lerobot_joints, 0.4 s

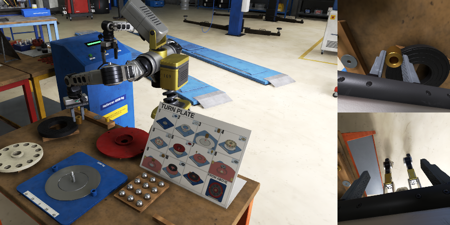R joints 111 17 -87 92 -69 98 -103, 403 -19 257, 0 0 -100, 0 -100 0, 110. L joints 48 113 -62 123 -83 72 -20, 254 461 91, 0 0 -100, 54 84 0, 33. Torso joints 417. Base. Camera -758 1421 793, 41 -80 -45, -89 -46 1
{"right_j1.pos": 111.4, "right_j2.pos": 17.3, "right_j3.pos": -87.1, "right_j4.pos": 92.1, "right_j5.pos": -69.0, "right_j6.pos": 98.1, "right_j7.pos": -103.2, "right_grip.pos": 100, "left_j1.pos": 48.5, "left_j2.pos": 113.1, "left_j3.pos": -62.3, "left_j4.pos": 122.9, "left_j5.pos": -82.9, "left_j6.pos": 72.3, "left_j7.pos": -19.9, "left_grip.pos": 30, "t1.pos": 417.0, "forward.pos": 0.0, "left.pos": 0.0, "turn_left.pos": 0.0}

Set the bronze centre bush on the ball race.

{"right_j1.pos": 111.4, "right_j2.pos": 17.3, "right_j3.pos": -87.1, "right_j4.pos": 92.1, "right_j5.pos": -69.0, "right_j6.pos": 98.2, "right_j7.pos": -103.2, "right_grip.pos": 100, "left_j1.pos": 51.9, "left_j2.pos": 122.9, "left_j3.pos": -72.5, "left_j4.pos": 109.2, "left_j5.pos": -75.6, "left_j6.pos": 69.4, "left_j7.pos": -45.7, "left_grip.pos": 21, "t1.pos": 416.7, "forward.pos": -0.1, "left.pos": 0.0, "turn_left.pos": 0.0}
